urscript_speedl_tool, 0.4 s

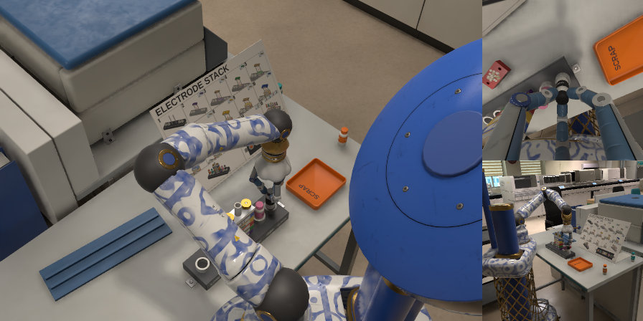R 81 1150 856, 0 100 0, 97 0 -26, 16, tips 0 -17 146, 14 8 146, -14 7 146. Base. Camera 2111, 0 77 64, 100 0 0

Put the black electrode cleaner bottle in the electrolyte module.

speedl(in_tool([0.000, 0.000, 0.022, 0.00, 0.00, 0.00]), a=5)
rq_move(253)
set_thumb([0.000, 0.000, 0.000])
set_index([0.000, 0.000, 0.000])
set_middle([0.000, 0.000, 0.000])
set_base([0.000, 0.000, 0.000])
